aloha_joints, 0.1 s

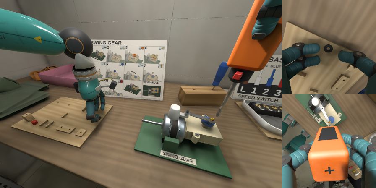R joints 95 63 -59 120 -75 99 -54, 371 -148 298, -1 0 -100, 69 -72 -1, 35, tips 0 -26 145, 12 26 146, -12 27 146. L joints 71 55 -74 101 -105 77 -103, 444 193 32, 0 1 -100, -97 -25 0, 28, tips 0 23 130, 12 -22 131, -12 -22 131. Torso joints 473. Base. Head 5 32. Camera 197 8 287, 84 8 -53, 9 -100 0
[1.232, 0.965, -1.294, 1.767, -1.837, 1.337, -1.805, 0.22, 0.000, 0.023, 0.130, 0.012, -0.022, 0.131, -0.012, -0.022, 0.131, 1.663, 1.105, -1.033, 2.090, -1.304, 1.726, -0.946, 0.28, 0.000, -0.026, 0.145, 0.012, 0.026, 0.146, -0.012, 0.027, 0.146, 0.473, 0.000, 0.000, 0.000, 0.094, 0.560]

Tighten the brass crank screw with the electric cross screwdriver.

[1.231, 0.965, -1.294, 1.767, -1.837, 1.337, -1.805, 0.22, 0.000, 0.023, 0.130, 0.012, -0.022, 0.131, -0.012, -0.022, 0.131, 1.662, 1.105, -1.033, 2.090, -1.305, 1.726, -0.946, 0.16, 0.000, 0.003, 0.132, 0.012, 0.001, 0.137, -0.012, 0.002, 0.138, 0.474, 0.000, 0.000, 0.000, 0.092, 0.559]
